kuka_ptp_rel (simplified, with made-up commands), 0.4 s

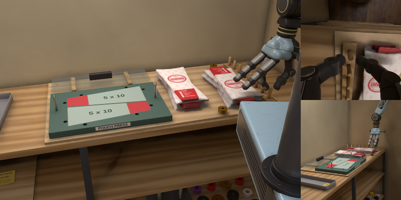R joints 19 33 21 123 -14 28 -94, 591 18 79, -2 9 -100, -29 95 9, 20, tips 0 -23 176, 30 125 157, 0 20 178, -30 125 157. Torso joints 569. Camera -432 396 582, 87 4 -49, 4 -100 -1

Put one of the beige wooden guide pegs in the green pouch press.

PTP_REL {A1 -0.54, A2 1.06, A3 -0.59, A4 -0.06, A5 -0.54, A6 -1.00, A7 0.44}
GRIP(9.3)
SET_thumb({thumb_x 0.0, thumb_y 5.0, thumb_z -0.1})
SET_index({index_x 0.0, index_y -1.3, index_z -0.1})
SET_middle({middle_x 0.0, middle_y -5.5, middle_z 0.0})
SET_ring({ring_x 0.0, ring_y -1.3, ring_z -0.1})
